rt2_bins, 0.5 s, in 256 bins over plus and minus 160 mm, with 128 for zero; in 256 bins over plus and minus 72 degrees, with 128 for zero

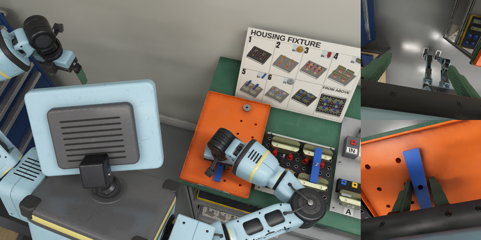R 397 -229 34, 0 0 -100, -7 100 0, 35. L 414 293 361, 0 0 -100, 0 -100 0, 110. Base. Camera -37 -343 1294, 40 22 -89, 35 -93 -8

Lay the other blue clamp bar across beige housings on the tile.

0 128 128 128 128 128 128 255 128 128 128 128 128 128 0 128 128 128
